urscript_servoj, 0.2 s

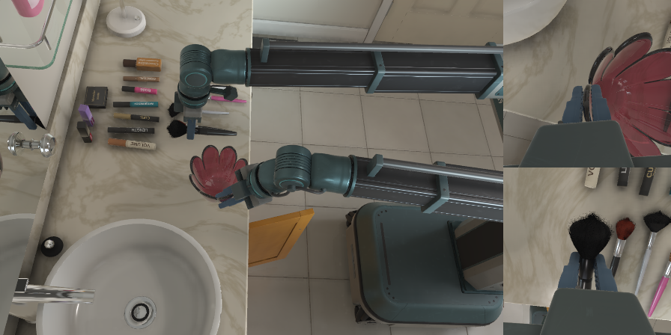R joints -4 232 232 0 -86 1, 931 -104 89, 8 0 -100, 5 -100 0, 18. L joints -5 152 126 2 -60 32, 844 90 120, 49 -8 -87, 38 -87 30, 10. Torso joints 639. Camera 858 443 971, -8 -46 -89, -100 -2 10
servoj([-0.0761, 0.232, 0.232, -0.0041, -1.4936, 0.0253]) # right
rq_move(199) # right
servoj([-0.0912, 0.152, 0.126, 0.0373, -1.0500, 0.5610]) # left
rq_move(224) # left
set_torso([0.639])

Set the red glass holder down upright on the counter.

servoj([-0.0765, 0.232, 0.232, -0.0043, -1.4970, 0.0257]) # right
rq_move(255) # right
servoj([-0.0900, 0.153, 0.127, 0.0413, -1.0611, 0.5606]) # left
rq_move(255) # left
set_torso([0.649])
